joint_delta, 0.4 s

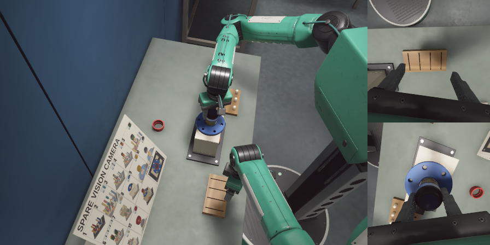R joints 48 49 -57 125 67 -104 151, 452 -218 206, 0 0 -100, 100 7 0, 48. L joints 91 27 -111 117 -100 71 -125, 452 62 177, 1 0 -100, 60 80 0, 90. Torso joints 803. Base. Camera 724 383 1115, -14 -54 -83, -98 21 3

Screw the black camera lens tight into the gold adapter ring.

R500501501500501500499512 B500500500
